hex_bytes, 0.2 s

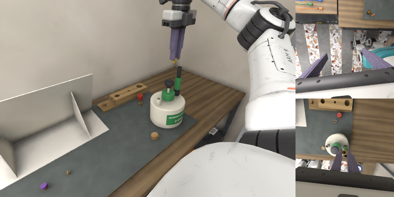R 114 200 591, -1 100 1, 80 0 60, 17. L -337 133 -254, 0 100 0, 62 0 78, 128. Base. Head -51 35. Camera 505, 0 57 82, 100 0 0

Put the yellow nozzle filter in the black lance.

7698647BD800800800E8A800800800800800800000800800800800800
